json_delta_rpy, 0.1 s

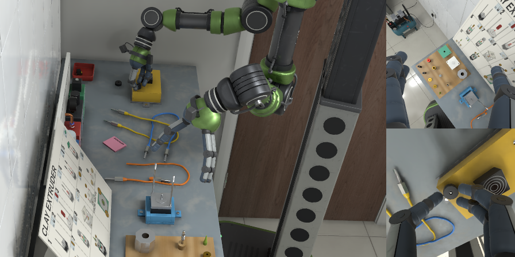R 531 -111 71, -1 -5 -100, -27 -96 5, 22, tips 0 -21 144, 12 20 145, -12 16 145. L 248 584 364, 23 51 -83, 91 -42 0, 126, tips 0 75 145, 12 -74 147, -12 -74 147. Base. Camera 91 1661 1281, 10 -79 -60, -97 -21 12

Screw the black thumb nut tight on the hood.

{"right": {"position": {"x": -0.2, "y": -0.4, "z": -0.3}, "rotation": {"roll": 0.1, "pitch": -0.2, "yaw": 12.4}, "grip": 0.21, "thumb": {"thumb_x": 0.0, "thumb_y": -1.1, "thumb_z": 1.0}, "index": {"index_x": 0.0, "index_y": 1.4, "index_z": 1.0}, "middle": {"middle_x": 0.0, "middle_y": 1.2, "middle_z": 1.0}}, "left": {"position": {"x": 0.4, "y": -0.2, "z": 0.0}}}
